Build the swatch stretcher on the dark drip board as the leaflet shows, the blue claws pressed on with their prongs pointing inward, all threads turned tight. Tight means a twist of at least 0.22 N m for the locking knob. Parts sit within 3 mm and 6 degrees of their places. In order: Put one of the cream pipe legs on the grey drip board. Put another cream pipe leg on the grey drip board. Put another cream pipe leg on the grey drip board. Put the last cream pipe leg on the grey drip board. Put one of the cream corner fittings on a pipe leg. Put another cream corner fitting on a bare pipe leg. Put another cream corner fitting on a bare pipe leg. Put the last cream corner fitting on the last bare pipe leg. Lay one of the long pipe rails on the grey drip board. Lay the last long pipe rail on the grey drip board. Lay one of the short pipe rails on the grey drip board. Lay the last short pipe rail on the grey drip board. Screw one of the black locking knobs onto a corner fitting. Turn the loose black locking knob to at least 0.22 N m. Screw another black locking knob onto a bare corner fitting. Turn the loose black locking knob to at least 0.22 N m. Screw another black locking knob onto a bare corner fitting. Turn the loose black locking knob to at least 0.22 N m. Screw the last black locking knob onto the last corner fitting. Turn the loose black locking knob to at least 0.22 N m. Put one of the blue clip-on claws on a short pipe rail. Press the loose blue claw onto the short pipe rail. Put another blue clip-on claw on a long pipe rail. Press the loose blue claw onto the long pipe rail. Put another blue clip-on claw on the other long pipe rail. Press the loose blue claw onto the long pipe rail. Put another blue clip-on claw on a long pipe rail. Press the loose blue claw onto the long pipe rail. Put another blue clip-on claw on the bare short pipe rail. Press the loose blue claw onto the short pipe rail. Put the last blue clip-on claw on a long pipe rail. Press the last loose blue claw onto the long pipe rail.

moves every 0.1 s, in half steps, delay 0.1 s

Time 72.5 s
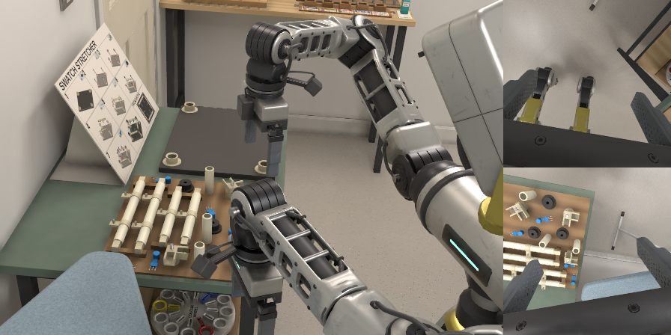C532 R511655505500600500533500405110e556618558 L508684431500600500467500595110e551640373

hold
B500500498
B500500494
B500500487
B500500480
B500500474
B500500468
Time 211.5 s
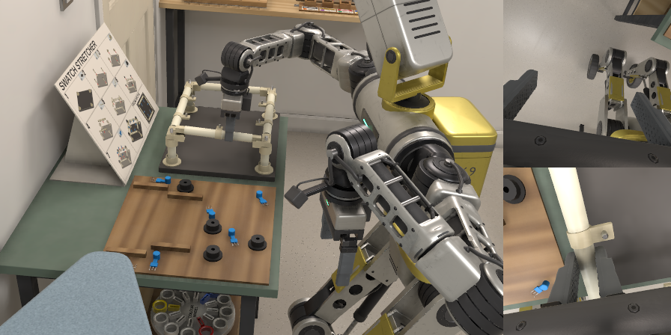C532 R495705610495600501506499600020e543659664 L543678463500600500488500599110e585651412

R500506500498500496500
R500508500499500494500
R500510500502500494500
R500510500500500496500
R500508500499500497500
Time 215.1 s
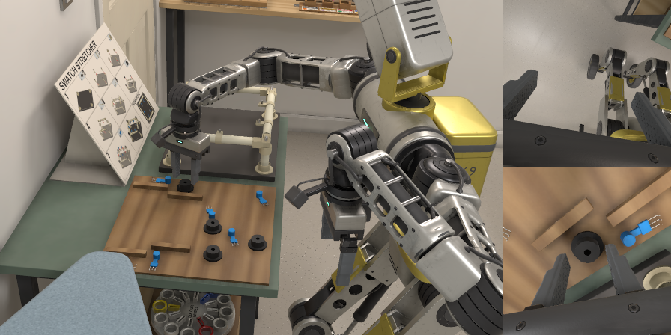C532 R469724587500600501412500548043e516670641 L543678463500600500488500599110e586651412

R501518498
hold
hold
R500500500499500502460
R500500500499500502460
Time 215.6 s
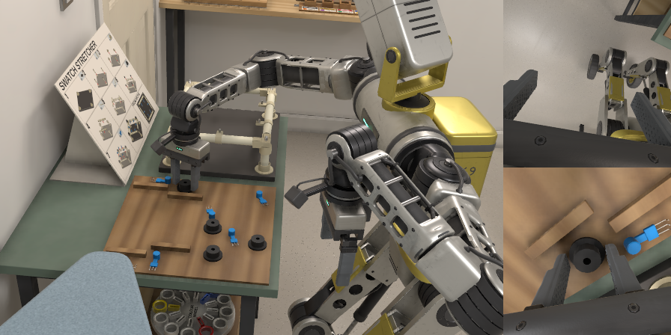C532 R469727586500600500412500548035e516671641 L543678463500600500488500599110e586651412

R500500500500500500465
hold
hold
hold
R500478500
R500450500
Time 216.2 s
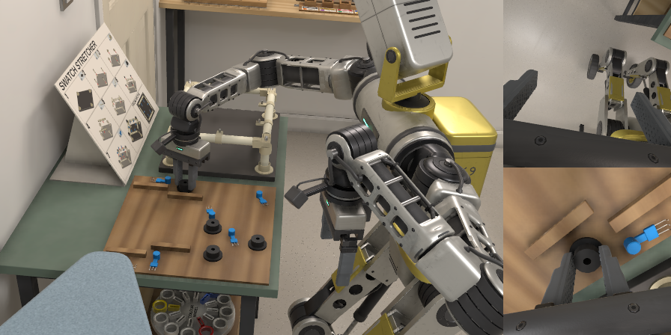C532 R469727586500600500412500548029e516670641 L543678463500600500488500599110e586651412

R498416503
R500394512e497452508
R499390535500494500500
R497406564500484500500
R495438594499474497500
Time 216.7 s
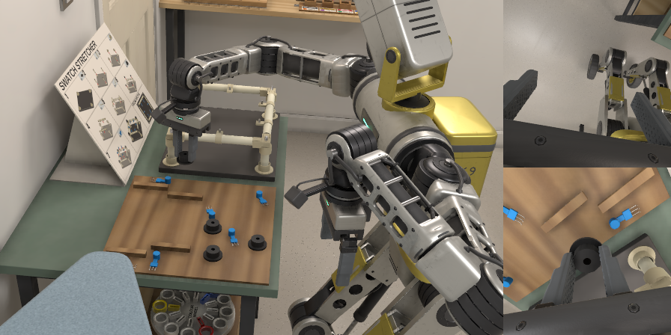C532 R468701594499600500410499543029e518660645 L543678463500600500488500599110e586651412

R493468612499468497500
R492486621500462500500
R493492623502458501500
R492496625502454501500
R492496625500452500500
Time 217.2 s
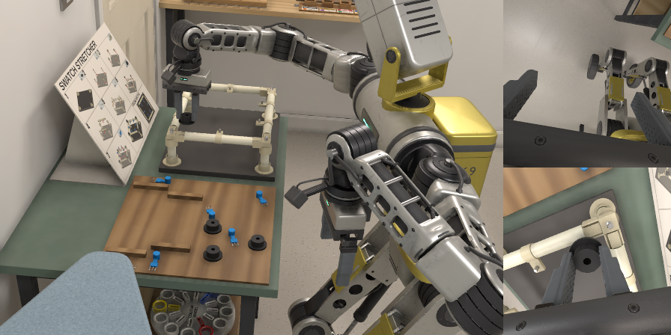C532 R467696622500600500401500513029e530657657 L543678463500600500488500599110e586651412

R493496623500452500500
R493494623502452501500
R491494622502454501500
R491494622502456501500
R491494622502458501500
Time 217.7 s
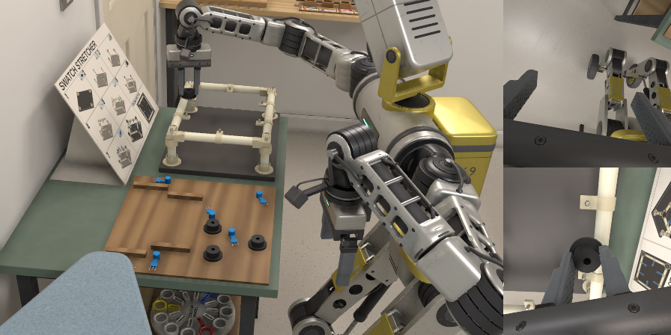C532 R465694659500600499405500467029e535656660 L543678463500600500488500599110e586651412

R492496621502462501500
R492500611502470501500
R491504596502480501500
R494510565502488501500
R498518534
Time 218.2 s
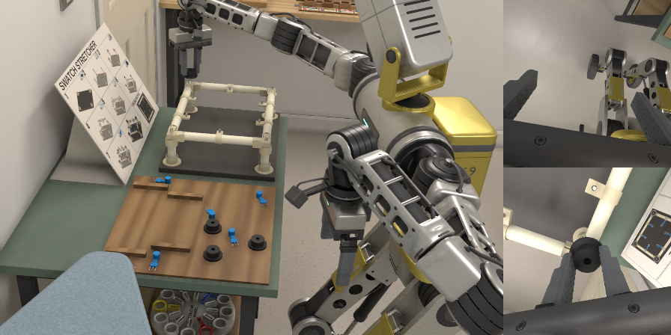C532 R464694684500600499415499447029e527653655 L543678463500600500488500599110e586651412

R496514514
R498506503
R498500499
hold
hold
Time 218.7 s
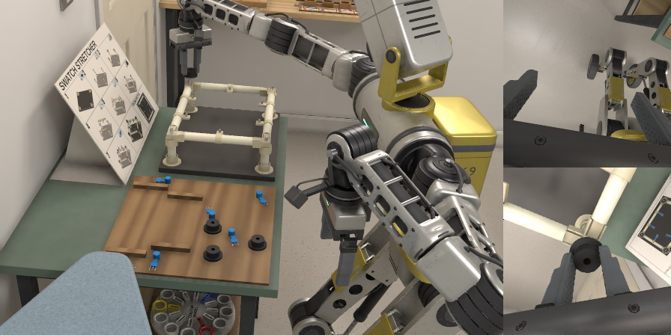C532 R463697687499600499416499446029e526653654 L543678463500600500488500599110e586651412

hold
hold
R498500499
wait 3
R498506499500494500500
R498514499501488498500
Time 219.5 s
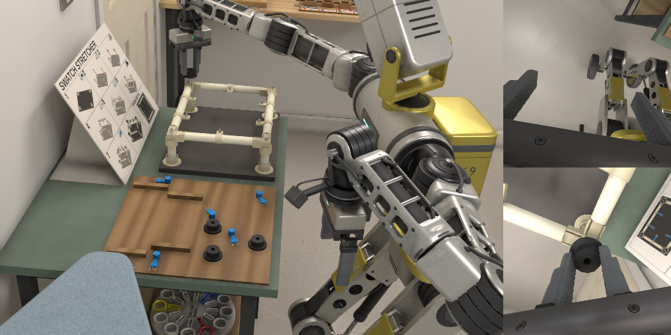C532 R463697687499600499417499444029e526653653 L543678463500600500488500599110e586651412

R500518500501484498500
R500516500500484500500
R500514500
R500512500
R500508500
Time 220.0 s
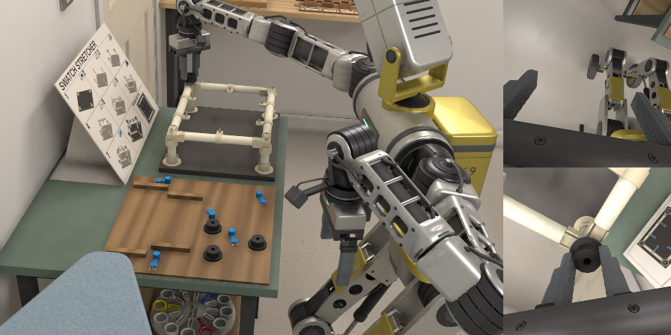C532 R463701687500600500423500437029e526655654 L543678463500600500488500599110e586651412

R500504500500508500500
R500504500500548500500
R500504500500594500500
R500504500500618500500
R500504500500624500500
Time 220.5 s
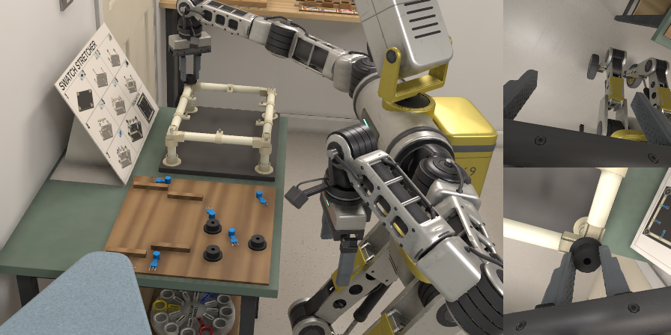C532 R463701687500600500403500477029e527655654 L543678463500600500488500599110e586651412

R500504500500624500500
R500502500500624500500
R500502500500624500500
R500502500500622500500
R500502500500622500500
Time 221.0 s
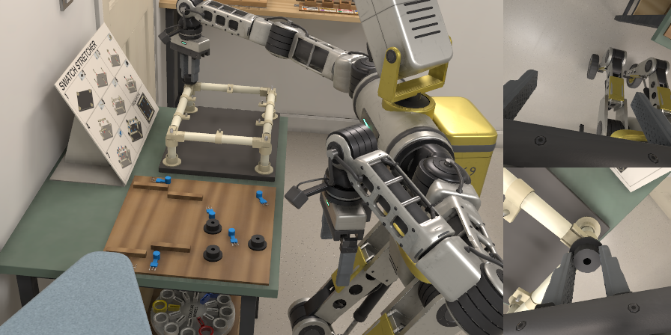C532 R463701687500600501437499578029e527656654 L543678463500600500488500599110e586651412

R500502500500622500500
R500502500500622500500
R500502500500622500500
R500502500500622500500
R500502500500622500500
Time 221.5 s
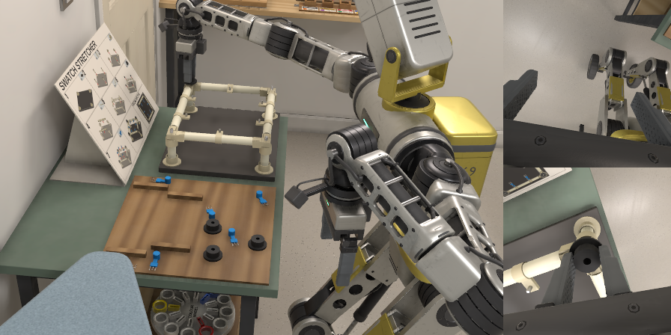C532 R463702687500600501543499590029e526656654 L543678463500600500488500599110e586651412

R500502500500622500500
R500502500500622500500
R500502500500622500500
R500502500500622500500
R500502500500622500500
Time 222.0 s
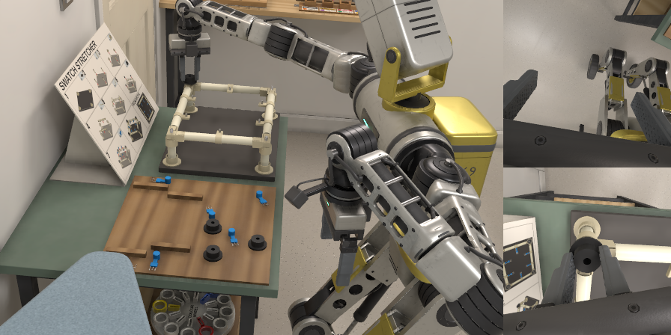C532 R463702687500600501600500501029e526656653 L543678463500600500488500599110e586651412

R500502500500622500500
R500502500500622500500
R500502500500622500500
R500502500500622500500
R500502500500614500500
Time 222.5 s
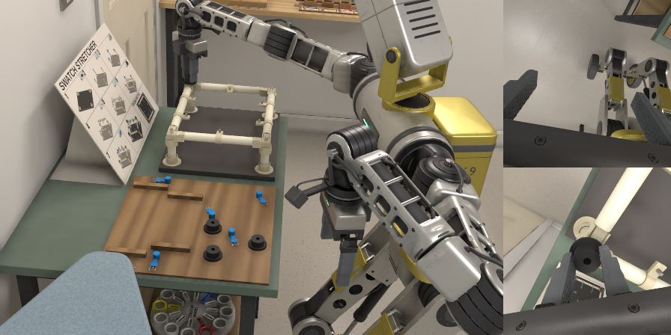C532 R463702687500600500534500406029e525657653 L543678463500600500488500599110e586651412

R500502500500574500500
hold
hold
hold
R500502500500452500510
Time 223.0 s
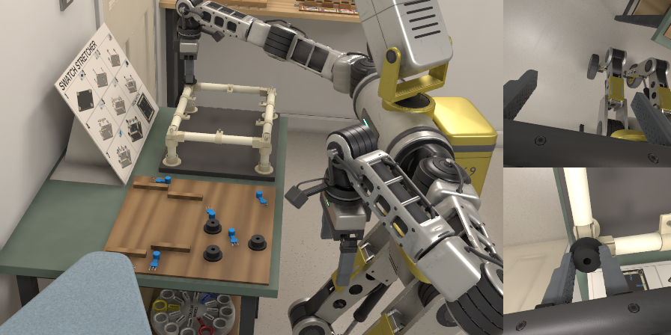C532 R463702687500600500502500400029e526657653 L543678463500600500488500599110e586651412

R500502500500402500507
R500500500498380499500
R500498500498378499500
R498500499500378500500
R499500502502380501500
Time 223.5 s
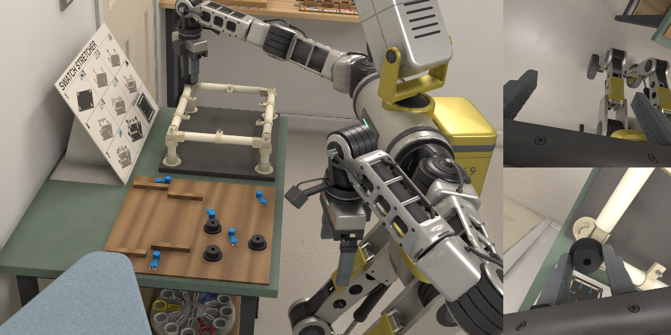C532 R463702687501600500580499440036e525656653 L543678463500600500488500599110e586651412

R499500502500380500500
R500500500500380500500
R498500499500378500500
R502500501500378500500
R500500500498380499500
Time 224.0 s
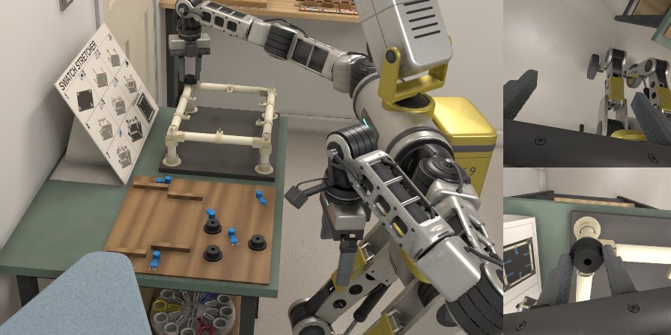C532 R463702687500600501589499545036e526656654 L543678463500600500488500599110e586651412

R500500500500380500500
R500500500500378500500
R502502501500378500500
R500500500498380499500
R500500500500380500500
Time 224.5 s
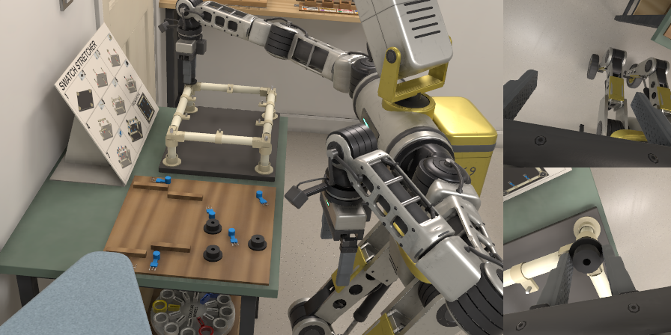C532 R463702687500600501499499600036e526656654 L543678463500600500488500599110e586651412

R498500499500380500500
R500500500500380500500
R498500499498378499500
R500500500500378500500
R500500500500378500500
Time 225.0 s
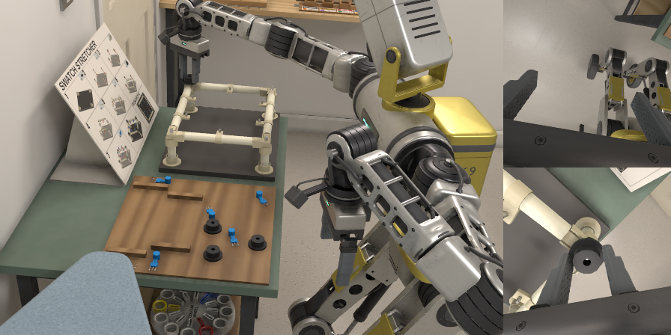C532 R463702687500600500406500533036e526656654 L543678463500600500488500599110e586651412

R502500501500380500500
R500500500500380500500
R500500500500388500500
R500500500500428500500
R500500500500480500464
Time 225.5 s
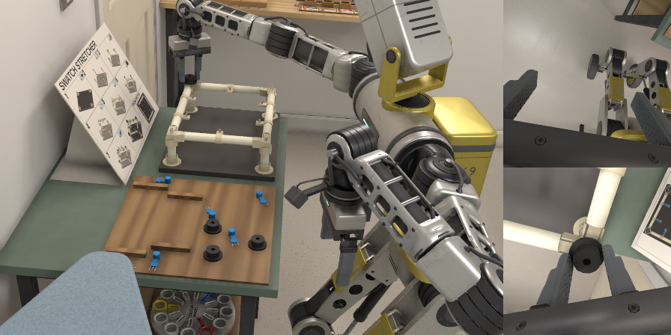C532 R463702687500600500417500444036e527655654 L543678463500600500488500599110e586651412

R500502500501544498500
R500502500500594500500
R500502500500618500500
R500502500500622500500
R500502500500622500500
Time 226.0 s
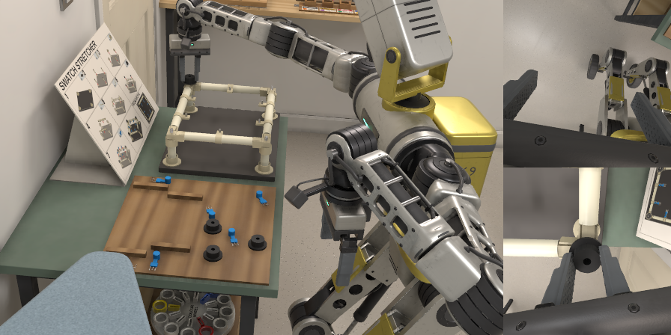C532 R463702687500600501400500503029e526655654 L543678463500600500488500599110e586651412

R500502500500620500500
R500502500500620500500
R500502500500622500500
R500502500499622502500
R500502500499622502500
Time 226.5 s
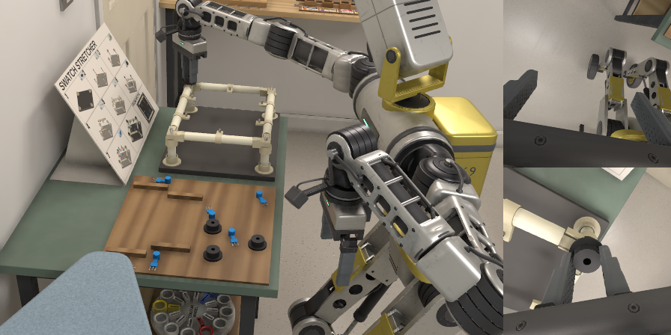C532 R463702687500600501469499595029e526656654 L543678463500600500488500599110e586651412

R500502500499620502500
R498502499500620500500
R498502499500622500500
R498502499499622502500
R500502500499620502500
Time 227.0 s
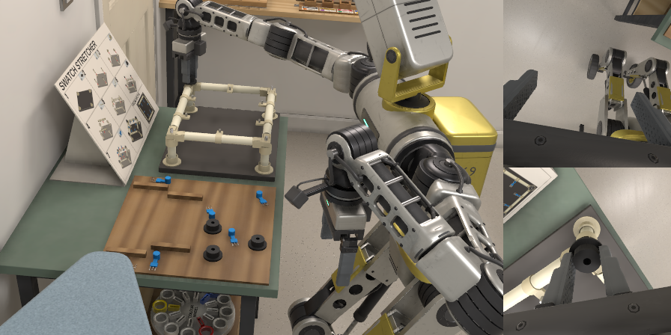C532 R463702687501600501564499577029e526656653 L543678463500600500488500599110e586651412

R500502500500620500500
R498502499500622500500
R498502499500622500500
R499502502500622500500
R499502502502620501500
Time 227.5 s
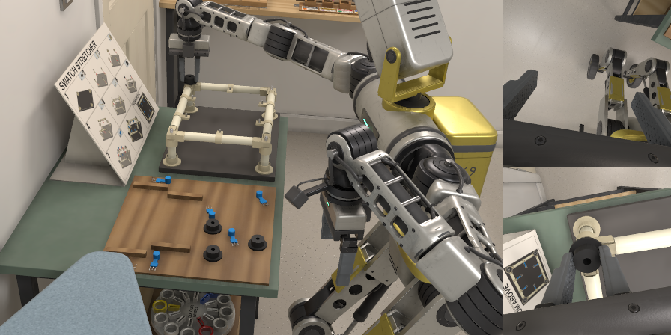C532 R463702687501600500597499477029e525657653 L543678463500600500488500599110e586651412

R500502500502620501500
R499502502502622501500
R499502502500622500500
R499502502500614500500
R500502500500572500500
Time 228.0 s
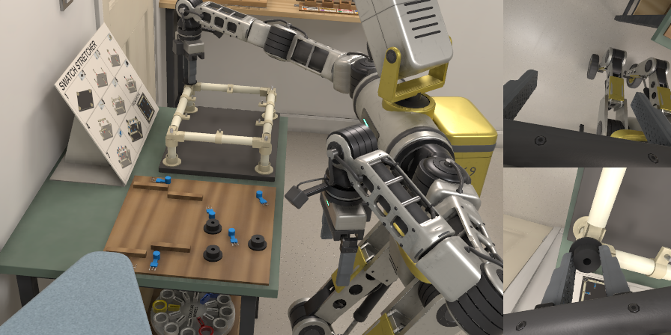C532 R463702687500600500523500403029e525657653 L543678463500600500488500599110e586651412

hold
R500502500500504500500
hold
hold
R500502500500450500510
R500502500500402500507
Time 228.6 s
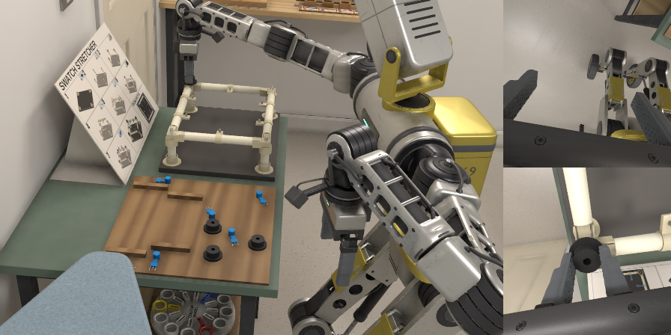C532 R463702687500600500505500400029e526657653 L543678463500600500488500599110e586651412

R500500500500380500500
R500498500500380500500
R500500500500378500500
R500500500500378500500
R500500500500380500500
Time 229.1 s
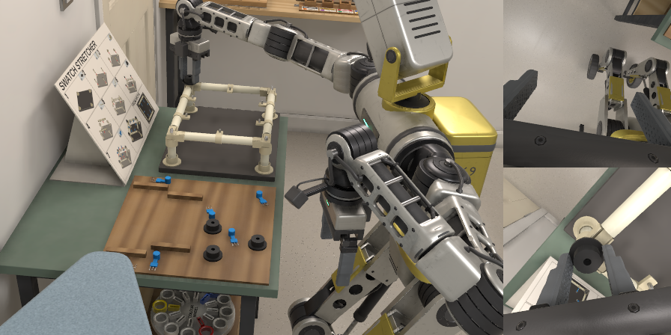C532 R463703687500600500591500459036e526657653 L543678463500600500488500599110e586651412

R500500500500380500500
R500500500500378500500
R500500500500378500500
R499498502500380500500
R499500502500380500500
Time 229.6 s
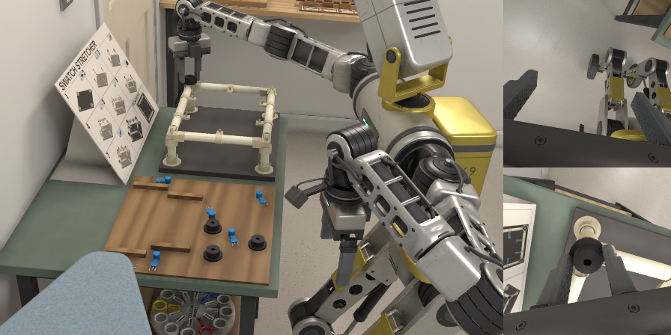C532 R463702687500600500577500564036e526656653 L543678463500600500488500599110e586651412

R500500500500378500500
R500500500500378500500
R500500500500380500500
R500500500500380500500
R500500500500380500500
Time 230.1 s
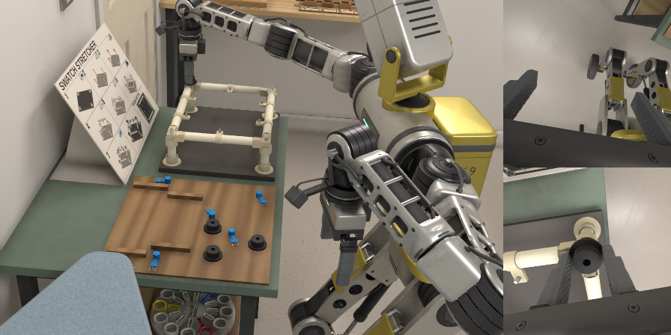C532 R463702687500600500477500597036e526656654 L543678463500600500488500599110e586651412

R500500500500380500500
R500500500500378500500
R500500500498378499500
R500500500498380499500
R500500500500380500500
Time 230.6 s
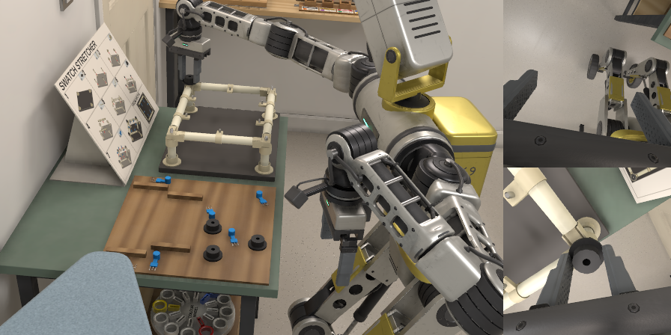C532 R463702687500600500403500523036e526655653 L543678463500600500488500599110e586651412

R500500500500378500500
R500500500500386500500
R500500500500428500500
R502500501500482500464
R500500500500546500500
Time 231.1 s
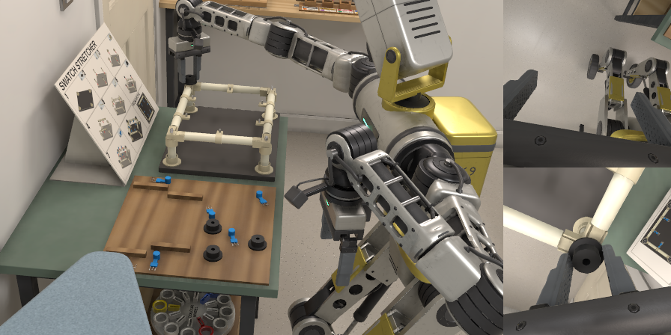C532 R463702687500600500420500440035e526655654 L543678463500600500488500599110e586651412

R500500500500594500500
R500500500500616500500
R500500500500620500500
R500500500500622500500
R500500500500622500500
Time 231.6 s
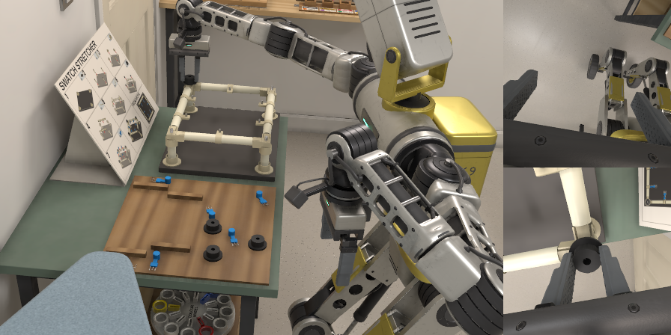C532 R463702687500600500403500525029e526656654 L543678463500600500488500599110e586651412

R500500500500622500500
R500500500500622500500
R500500500500620500500
R500500500500620500500
R500500500500622500500
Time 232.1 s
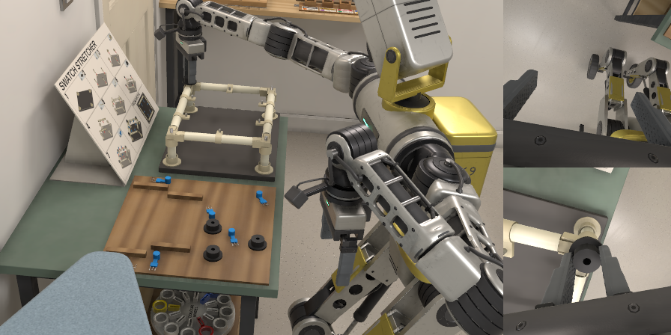C532 R463702687500600500491500600029e526656654 L543678463500600500488500599110e586651412

R500500500500622500500
R500500500500620500500
R500500500500620500500
R500500500500622500500
R500500500500622500500
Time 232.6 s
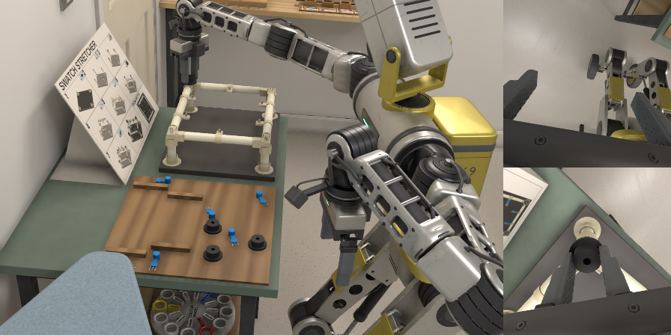C532 R463702687500600500579500562029e526656654 L543678463500600500488500599110e586651412

R500500500500622500500
R500500500500620500500
R500502500500620500500
R500502500500622500500
R500502500500622500500
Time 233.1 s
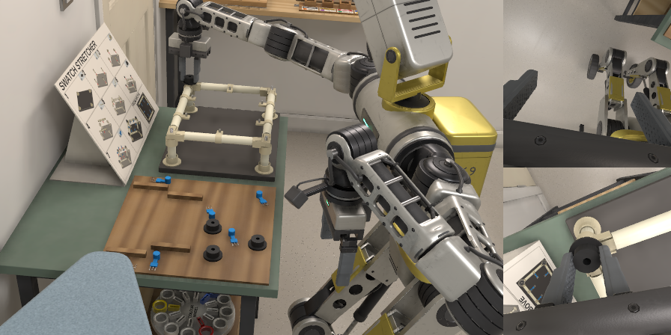C532 R463703687500600500590500457029e526657654 L543678463500600500488500599110e586651412

R500502500500622500500
R500500500500620500500
R500500500500612500500
R500500500500572500500
R500500500500528500500
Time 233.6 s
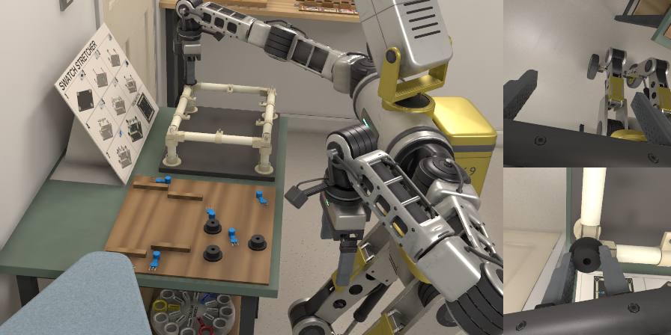C532 R463703687500600500507500400029e526657653 L543678463500600500488500599110e586651412

hold
hold
hold
hold
R500500500500450500510
R500500500500402500507
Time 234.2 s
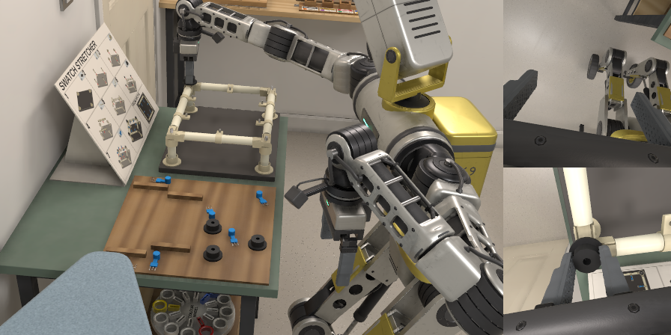C532 R463703687500600500526500403029e526657653 L543678463500600500488500599110e586651412

R500500500500382500500
R500500500500380500500
R500500500500378500500
R500502500500378500500
R500500500500378500500
